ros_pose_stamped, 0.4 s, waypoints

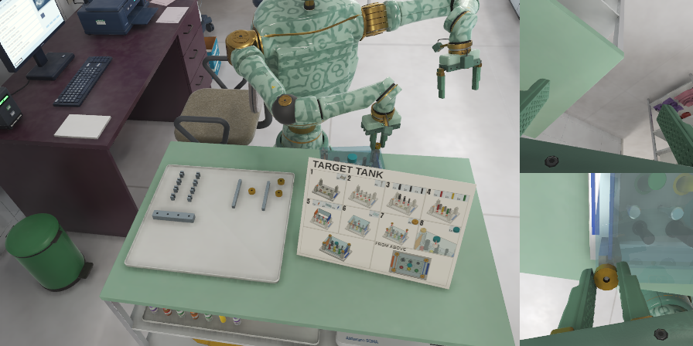R 456 97 113, 1 2 -100, -7 -100 -2, 23. L 427 378 231, 38 0 -92, 0 100 0, 110. Base. Camera 1312 -477 1056, -67 13 -73, 28 96 -8
right_pose: {position: {x: 0.4557, y: 0.0969, z: 0.1128}, orientation: {x: -0.999, y: 0.037, z: -0.002, w: 0.010}}
right_gripper: {position: 0.0225}
left_pose: {position: {x: 0.4272, y: 0.3782, z: 0.2315}, orientation: {x: -0.001, y: 0.981, z: -0.002, w: 0.196}}
left_gripper: {position: 0.1100}
base: {forward: 0.0000, left: 0.0000, turn_left: 0.000}

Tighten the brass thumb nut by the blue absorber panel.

right_pose: {position: {x: 0.4560, y: 0.0971, z: 0.1123}, orientation: {x: -0.891, y: 0.455, z: -0.006, w: 0.008}}
right_gripper: {position: 0.0005}
left_pose: {position: {x: 0.4276, y: 0.3780, z: 0.2316}, orientation: {x: -0.001, y: 0.981, z: -0.002, w: 0.196}}
